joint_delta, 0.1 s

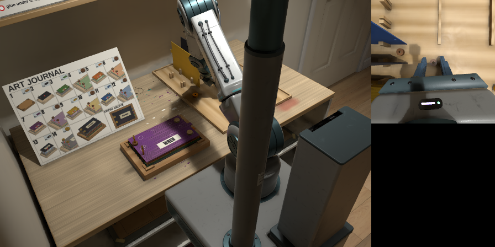R joints 8 51 -17 99 -37 24 -80, 563 -299 31, 4 -50 -87, -100 -10 1, 34. Torso joints 554. Base. Camera -352 448 863, 64 -39 -66, -56 -83 -5

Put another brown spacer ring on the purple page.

R498506498498499495504500 B500500500
